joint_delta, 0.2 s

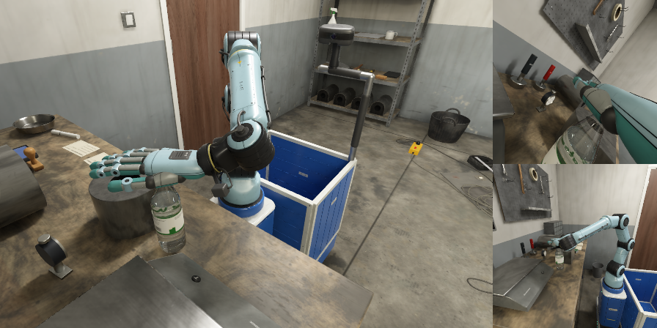R joints -42 -21 49 81 -65 89 110, 752 153 133, 29 -40 -87, 49 -72 49, 35, tips 66 124 88, 32 171 115, 5 183 121, -21 173 116, -47 146 101. Camera 992 612 532, -67 -52 -53, -62 78 1

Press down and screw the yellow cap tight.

R502545513478508574559499t500500500i500500500m500499500r500500499
